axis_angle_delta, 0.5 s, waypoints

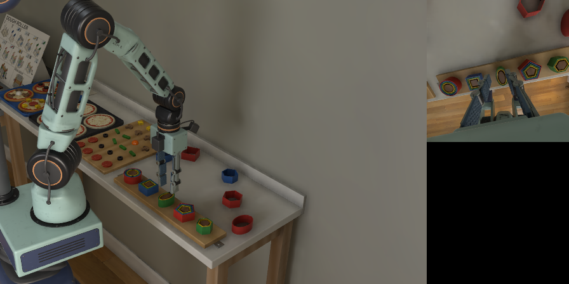R 362 17 80, 0 0 -100, 20 -98 0, 40. Base. Camera -331 -1152 968, 52 71 -48, 82 -57 5

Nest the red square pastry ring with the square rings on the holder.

position: 13.6 13.3 1.1; rotation: 0.02 0.02 1.00 15.4; gripper: 6.4
base: 0.0 0.0 0.0
